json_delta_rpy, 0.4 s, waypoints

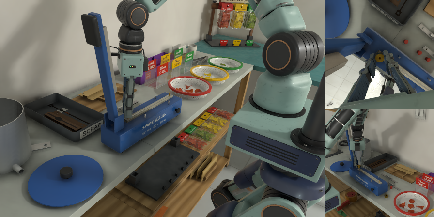R 413 183 892, 0 6 -100, 76 -65 -3, 22. Base. Camera -65 735 1307, 47 -74 -49, -82 -57 7

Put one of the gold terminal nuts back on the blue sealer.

{"arm": {"position": {"x": 0.1, "y": 0.0, "z": -8.3}, "rotation": {"roll": 0.1, "pitch": -0.1, "yaw": 0.0}, "grip": 0.12}, "base": {"forward": -0.1, "left": -0.1, "turn_left": 0.0}}
